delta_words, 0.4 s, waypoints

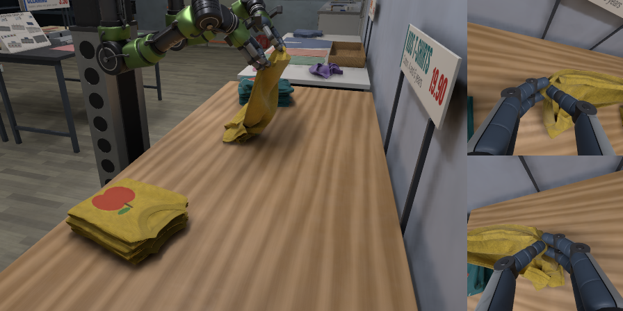R 93 220 1055, 66 75 6, -21 25 -94, 0, tips 0 -8 145, 12 3 147, -12 4 146. L 168 215 1291, 53 71 -46, -39 -28 -88, 0, tips 0 8 145, 12 -3 147, -12 -5 147. Base. Camera 504, 0 45 89, 100 0 0

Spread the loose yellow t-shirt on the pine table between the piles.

R right 13 up 77 near 1 tipright 8t500533478i500473484m500475485 L right 13 up 75 away 3 tipnear 3 tipright 5 open 1t500467478i500528483m500526484 B500500500
